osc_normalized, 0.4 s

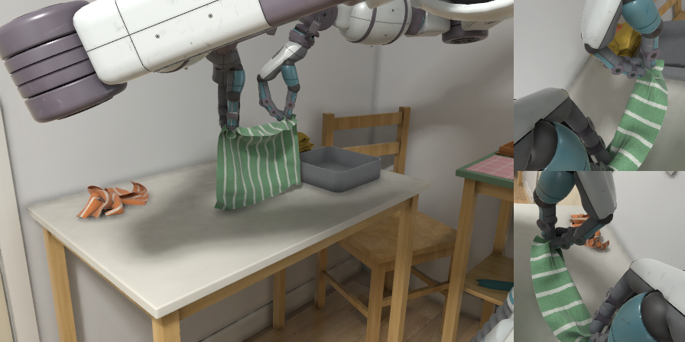R 563 -174 226, -18 -11 -98, 85 48 -21, 0, tips 22 52 152, 29 70 154, 5 68 153. L 582 -2 226, -15 14 -98, -71 67 21, 0, tips 21 -52 151, 29 -69 154, 6 -67 152. Camera -117 753 439, 61 -73 -30, -77 -64 0

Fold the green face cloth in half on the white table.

[-0.003, -0.001, 0.168, -0.036, 0.062, 0.001, 1.00, 0.000, 0.000, 0.000, 0.000, 0.000, 0.000, 0.000, 0.000, 0.000, -0.001, -0.005, 0.164, 0.049, 0.055, 0.000, 1.00, 0.000, 0.000, 0.000, 0.000, 0.000, 0.000, 0.000, 0.000, 0.000]
